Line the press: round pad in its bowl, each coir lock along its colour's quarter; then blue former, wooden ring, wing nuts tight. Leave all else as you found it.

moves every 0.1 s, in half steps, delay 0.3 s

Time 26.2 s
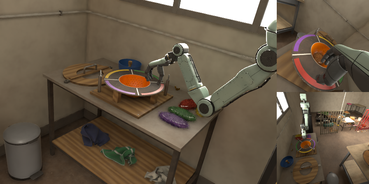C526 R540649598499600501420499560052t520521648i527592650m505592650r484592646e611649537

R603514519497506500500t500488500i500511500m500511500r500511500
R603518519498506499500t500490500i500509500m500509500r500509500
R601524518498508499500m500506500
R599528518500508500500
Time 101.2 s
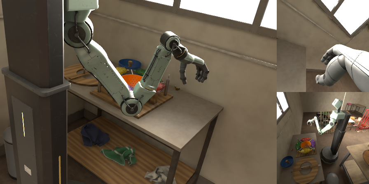C526 R580613537522597507590477538055t519519648i527593650m505593650r484594646e509643511

B516500500
hold
hold
hold
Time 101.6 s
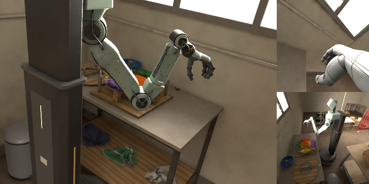C526 R591614551522597507590477538055t519519648i527593650m505593650r484594646e519643525

hold
hold
R500504500
R498516499e500518500
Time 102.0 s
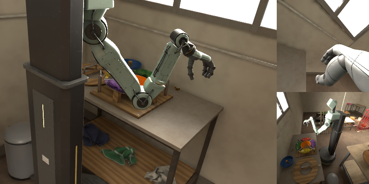C526 R591613551522597507590477538055t519519648i527593650m505593650r484594646e520643526

R498534499e500534500
R502546501e497544500
R502548501e494546498
R500544500e497544500
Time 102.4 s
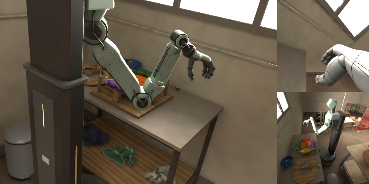C526 R591615551522597507590477538055t519519648i527593650m505593650r484594646e519645526

R498534499e504538501
R500520500e512526501
hold
hold
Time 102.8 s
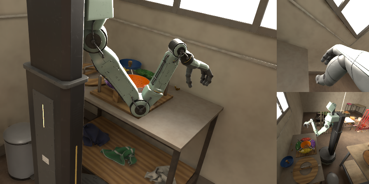C526 R591626551522597507590477538055t519519648i527593650m505593650r484594646e519655526

hold
hold
hold
R498470509503500492500
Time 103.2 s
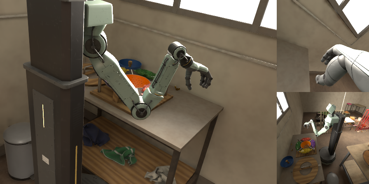C526 R591628552522597507590477538055t519519648i527593650m505593650r484594646e520658526

R496442522506498485500
R497456558503496490500
R499486592499492502500
R502500608497490508500
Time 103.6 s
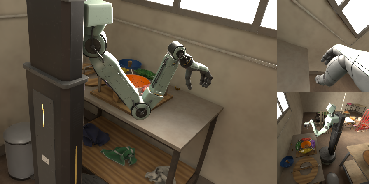C526 R591626552524597508589475538055t519519648i527593650m505593650r484594646e521657527

R503502610496490509500
R503502607494492511500
R501502606494492511500
R500502607497490508500
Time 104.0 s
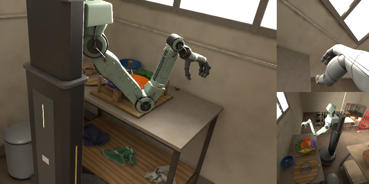C526 R591620570525596510587473542055t519519648i527593650m505593650r484594646e524653538

R497504608499490504500
R493504607500490503500
R486502606502490501500
R480504605500492500500
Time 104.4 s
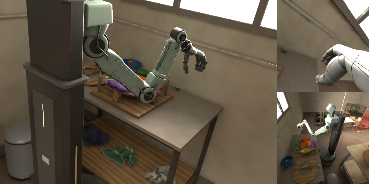C526 R592620593516598507585482549055t519519648i527593650m505593650r484594646e525646552

R475504604499492502500
R474504603499490502500
R472504601500490503500
R469506602500492503500
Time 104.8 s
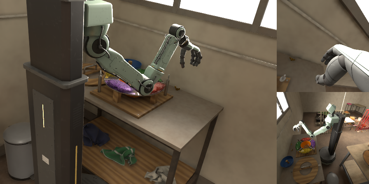C526 R589621617514599507582485555055t519519648i527593650m505593650r484594646e522641565

R465506601499492502500
R459512596499490502500
R451518590502490501500
R444520586502490501500
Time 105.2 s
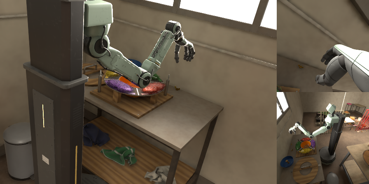C526 R583622640511599506579488561055t519519648i527593650m505593650r484594646e518636576

R438518584499490502500
R436518582499492502500
R435520581500492503500
R435520581500490503500
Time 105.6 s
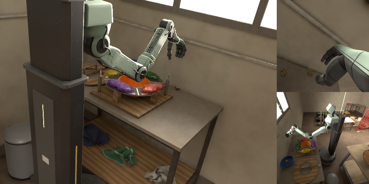C526 R572626660509599506574490566055t519519648i527593650m505593650r484594646e511632585

R433518580499490502500
R430518578499492502500
R427518575499492502500
R423518570499490502500
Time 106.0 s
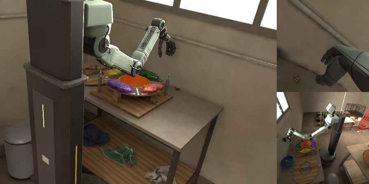C526 R558630679506600505569492572055t519519648i527593650m505593650r484594646e503629593

R420516565499490502500
R416516560500492503500
R413518557499492504500
R413516557498490503500
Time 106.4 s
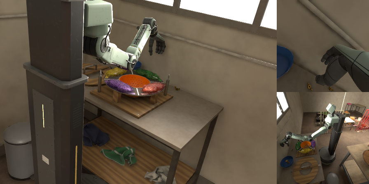C526 R541634696504600503564495576055t519519648i527593650m505593650r484594646e494624601

R413516557499490502500
R413518557499492502500
R417524555499492502500
R434546546499492502500
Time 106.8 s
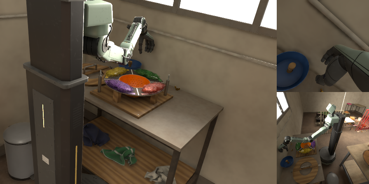C526 R522638709502600501559498581055t519519648i527593650m505593650r484594646e485618607

R455570531
R479576515502498501500
R496564505
R504538498
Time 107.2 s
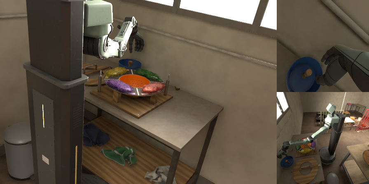C526 R505645721501600499554500584055t519519648i527593650m505593650r484594646e476610612

R504514498
hold
R500500500
hold
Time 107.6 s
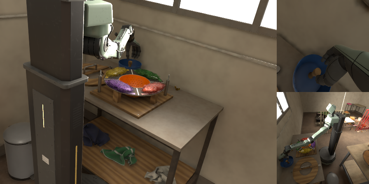C526 R502658723500600499553500585055t519519648i527593650m505593650r484594646e475613611

hold
R497518498
R494536495
R495544496
R500542500t500501500i500498500m500498500r500498500
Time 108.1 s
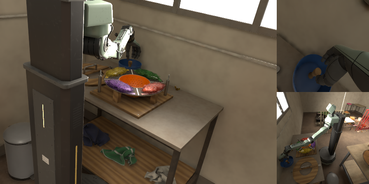C526 R502659723500600500553500585055t519519648i527593650m505593650r484594646e475614611

R500532500t500505500i500495500m500495500r500495500
R501522498i500495500r500495500
R500510500i500495500m500495500r500495500
Rt500503500i500495500m500495500r500495500
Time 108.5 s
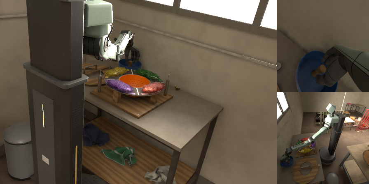C526 R501668723500600500553500585054t519519648i527593650m505592650r484593646e474617610

Rt500503500i500495500m500495500r500495500
Rt500503500i500495500m500495500r500495500
Rt500503500i500495500m500495500r500495500
Rt500504500i500495500m500495500r500495500
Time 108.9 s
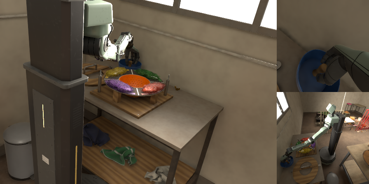C526 R501670723500600500553500585042t520524648i527586650m505585650r484586646e474617610

Ri500495500m500495500r500495500
Rt500504500i500495500m500495500r500495500
Rt500504500i500495500m499500500r500495500
Rt500504500i500495500m500501500r500495500
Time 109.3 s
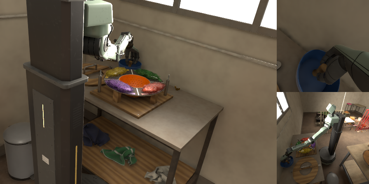C526 R501670723500600500553500585032t520528648i527580650m505579650r484580646e474617610

Rt500499500i500497500r500495500
Rt500508498i500495498m500496499r500496500
Rt501518495i500490496m500493498
Rt502526492i499487495m500491497
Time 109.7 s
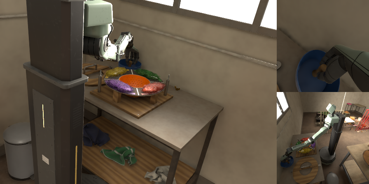C526 R501670723500600500553500585027t520531649i527575651m505578650r484574646e474617610

hold
Rt502521495r500499500
Rt501516496i500490497m501494498
hold
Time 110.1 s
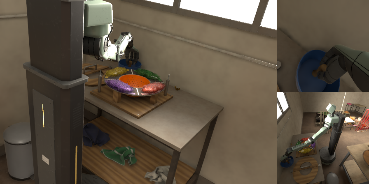C526 R501670723500600500553500585023t520533648i527574650m505576650r484571646e474617610

R501494498
R505466496
R513434492500502500500
R535422476501504498500t501518495i499489496
R559432457501508498500t502521494i499487496m500492497
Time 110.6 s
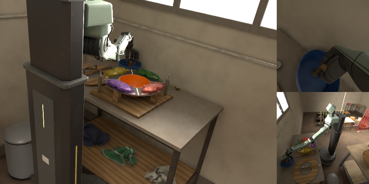C526 R501670722500600500553500585023t520533648i528574650m505576650r484570646e474618610

R574442450503510500500t502523493i499486495
R577442450503510500500
R574444450501510498500t502524493i499484495m501490497r500499500
R574444450500510497500
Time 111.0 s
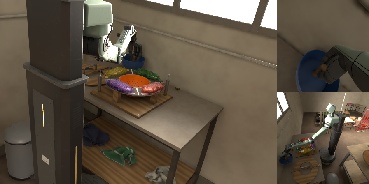C526 R509656717501600501556499583023t520533648i527574650m505576650r484570646e477621608

R575444449500510497500
R577442450502512497500
R577442450502512497500
R575442449501510498500
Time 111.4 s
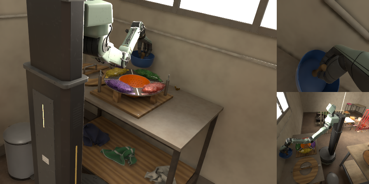C526 R525644706502600503562496578023t520533648i527574650m505576650r484569646e485624604

R575440446501510498500t503526492i500487495
R573440445502510497500
R568440441502510497500
R562440436501512498500
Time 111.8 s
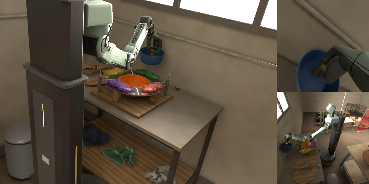C526 R541631695504600504568494573023t520532648i527573650m505575650r484569646e494624601

R558444431500512497500
R558450428501510496500
R559456424502510497500
R557462420501510498500
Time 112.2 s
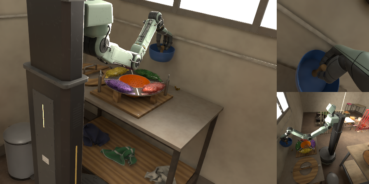C526 R556619682506600506574491567022t520533648i528573650m505575650r484569646e502621598

R553468415500510497500
R550472413500510497500
R547478410501510498500
R543484408501512498500
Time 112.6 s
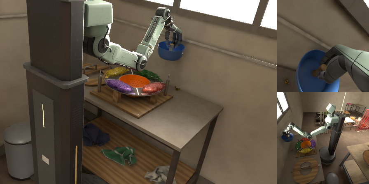C526 R569609665509599507578488561022t520533648i528573650m505575650r484569646e511621593

R540490403500512497500
R537496403500510497500
R535498402500510497500
R534500401501510496500
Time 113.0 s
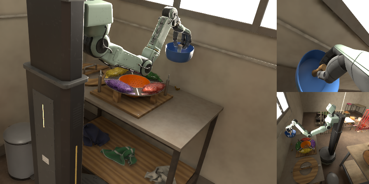C526 R579604645512599508583486554022t520533648i528573650m505575650r484569646e519624585

R529506400504510495500
R524514401503510492500
R515522402503510492500
R507526400503510492500
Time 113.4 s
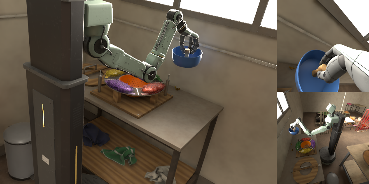C526 R587604623515599508586483547022t520533648i528573650m505575650r484569646e525629575

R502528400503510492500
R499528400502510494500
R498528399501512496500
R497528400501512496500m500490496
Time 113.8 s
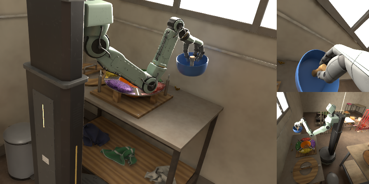C526 R591609601522597510589476540022t520533648i528573650m505575650r484569646e526639561

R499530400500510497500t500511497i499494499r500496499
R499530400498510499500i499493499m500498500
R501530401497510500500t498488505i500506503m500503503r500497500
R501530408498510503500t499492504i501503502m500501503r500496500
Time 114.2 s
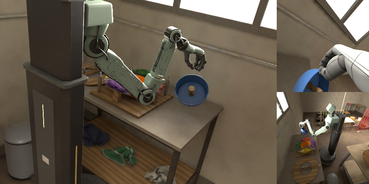C526 R591615578527596510590471532000t522551644i527564646m506567647r484569646e524650547

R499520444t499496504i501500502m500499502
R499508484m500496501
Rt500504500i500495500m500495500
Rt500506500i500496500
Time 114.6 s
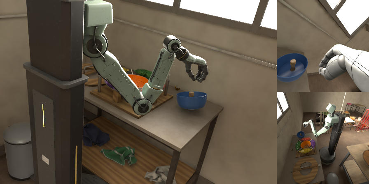C526 R591621556528596507592471525004t520544647i527567649m506568649r484565645e521656533

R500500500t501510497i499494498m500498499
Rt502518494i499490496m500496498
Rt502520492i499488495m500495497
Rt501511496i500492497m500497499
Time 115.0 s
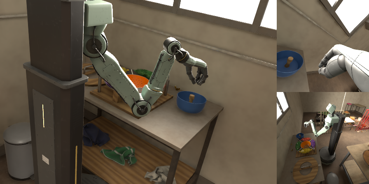C526 R591623555527596507593472525000t520547649i528563650m506563650r484562645e520657532

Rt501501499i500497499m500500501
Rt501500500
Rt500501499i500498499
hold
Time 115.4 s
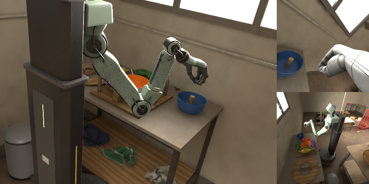C526 R591623554527596507593472525000t519552648i528563650m505561649r484562645e520657532

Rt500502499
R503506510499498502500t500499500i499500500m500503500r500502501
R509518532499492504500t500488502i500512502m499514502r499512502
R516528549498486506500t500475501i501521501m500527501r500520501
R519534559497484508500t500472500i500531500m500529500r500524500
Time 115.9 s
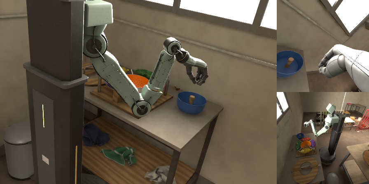C526 R591623554527596507593472525000t519549648i528563650m505561650r484562645e520657532

R519534561497484510500i500520499m500519499r501516499
R519534561497484510500i499511499r500512499
R519534561497482508500t501497500r500507499
R519536561497482508500
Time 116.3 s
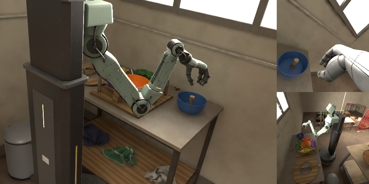C526 R594628564522597507591477533036t519529649i528583651m505585651r484581646e519657535

R519536561497484508500r500502500
R519534561497484508500
R519534561497482508500
R519536561495482506500
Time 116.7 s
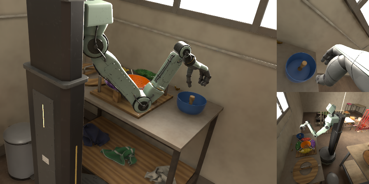C526 R598636577514599506588485546055t519519648i527593650m505593650r484593645e520655539

R517538557495484506500
R514546545495484506500
R509552529496484505500
R505552514496486505500
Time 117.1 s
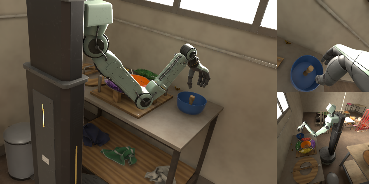C526 R602644591506600504582493557055t520519648i527593650m505593650r484594645e522652544

R503542502498490503500
R501522498
hold
R498500499500500500500
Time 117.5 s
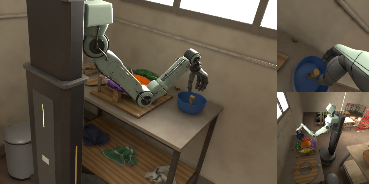C526 R604655598501600500574499567055t520519648i527593650m505593650r484594645e523651546

hold
hold
R500516500
R499532502
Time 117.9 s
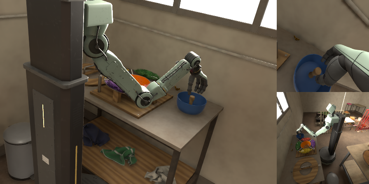C526 R604658598500600500573500568055t520519648i527593650m505593650r484594645e522652546

R499538502
R499538502
R498542499
R498542499t500502500i500498500m500498500r500498500
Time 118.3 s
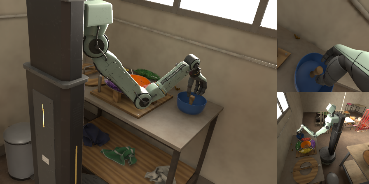C526 R604663598500600500573500568055t520519648i527593650m505593650r484594645e520653545

R500532500t500505500i500495500m500494500r500495500
R500522500i500495500
R500510500t500504500i500495500m500494500r500495500
Rt500504500i500495500m500494500r500495500
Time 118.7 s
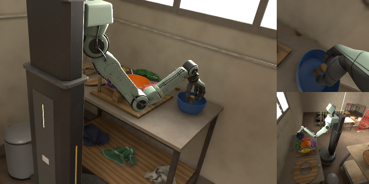C526 R603672598500600500573500568054t520520649i527593650m505592650r484593645e517656543

Ri500495500m500494500r500495500
Rt500504500i500495500m500494500r500495500
Rt500504500i500495500m500494500r500495500
Rt499504500i500495500m500494500r500495500
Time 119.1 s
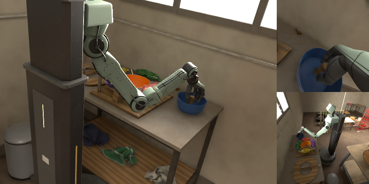C526 R604673598500600500573500568041t520525649i527586650m505584650r484586645e516657543

Rt499504500i500494500m500494500r500495500
Rt500504500i500494500m500494500r500495500
Rt500505500i500494500m500494500r500495500
Rt500505500i500494500m500494500r500495500
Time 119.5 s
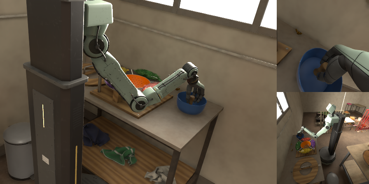C526 R604673598500600500573500568030t520529649i527580650m505577650r484580645e516657543

Rt500505500i500494500m500500499r500495500
Rt500499500i500494500r500495500
Rt501509498i500495498m501495498r500493500
Rt501517495i499492496m501492498r500493500
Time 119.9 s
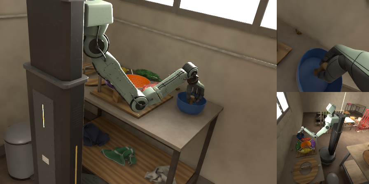C526 R604673598500600500573500568019t519534649i527573650m505571651r484574645e516657543

Rt502520494i499492496
Ri499491497m500493498
Rt501517495i500490497
Rm500493497
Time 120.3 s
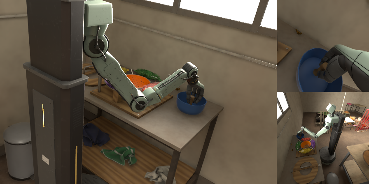C526 R604674598500600500573500568016t520536648i527571650m505570650r484566646e516657543

hold
R500494500
R500484500e500484500
R500472500e500470500
